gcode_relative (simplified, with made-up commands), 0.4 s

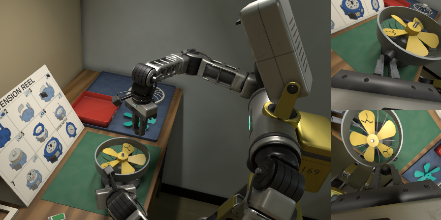R 449 -18 1039, 0 0 -100, 81 -59 0, 26. L 479 148 916, 42 -71 -57, -86 -51 0, 12. Base. Camera 259 761 1670, 12 -82 -56, -97 -22 12

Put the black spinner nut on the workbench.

T1 G91 G1 X-31.2 Y-84.7 Z-19.5 A-0.1 B0.0 C-15.7 S0.5
T2 G91 G1 X0.0 Y0.0 Z0.0 A0.0 B0.0 C0.0 S0.0
